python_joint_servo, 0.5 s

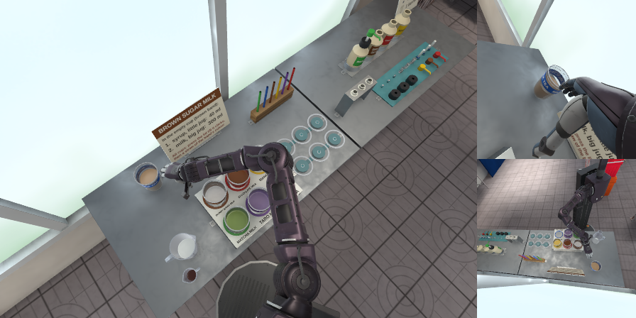R joints 97 68 -120 95 63 -35 45, 532 -355 186, -1 0 -100, 100 -2 -1, 81, tips 13 -18 99, 18 97 99, 3 98 101, -11 98 98, -23 94 81. Torso joints 740. Base. Camera 220 -132 1186, 11 -36 -93, -94 -34 2
arm.servo_j([1.689, 1.192, -2.102, 1.649, 1.103, -0.615, 0.783])
arm.gripper.move(0.081)
arm.move_thumb(0.013, -0.018, 0.099)
arm.move_index(0.018, 0.097, 0.099)
arm.move_middle(0.003, 0.098, 0.101)
arm.move_ring(-0.011, 0.098, 0.098)
arm.move_little(-0.023, 0.094, 0.081)
torso.move(0.740)
base.move(0.000, 0.000, 0.000)

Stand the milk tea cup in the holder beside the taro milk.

arm.servo_j([1.534, 0.732, -1.977, 0.981, 1.340, -0.655, 0.742])
arm.move_index(0.018, 0.098, 0.099)
arm.move_middle(0.003, 0.097, 0.101)
arm.move_little(-0.024, 0.096, 0.080)
